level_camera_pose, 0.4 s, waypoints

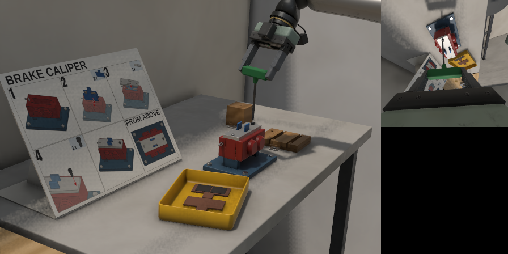R 172 296 1383, -44 81 -37, 65 0 -76, 79. Camera 524, 1 31 95, 100 -4 0
R543574596456581463565500424079

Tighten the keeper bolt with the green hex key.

R543576596456582463565500424069
